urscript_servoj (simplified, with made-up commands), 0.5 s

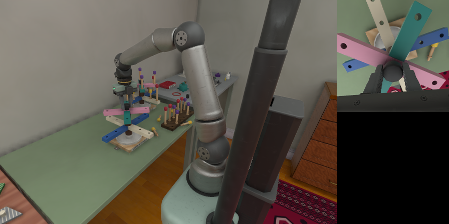R joints 14 17 9 99 -3 64 10, 525 -55 217, 0 0 -100, -25 -97 0, 34. Torso joints 464. Base. Camera -98 526 618, 48 -75 -46, -83 -55 4
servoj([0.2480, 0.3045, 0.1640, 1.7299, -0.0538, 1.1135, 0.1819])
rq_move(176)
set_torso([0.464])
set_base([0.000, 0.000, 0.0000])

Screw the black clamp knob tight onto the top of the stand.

servoj([0.0964, 0.3056, -0.0183, 1.7268, 0.0016, 1.1164, 1.2209])
rq_move(255)
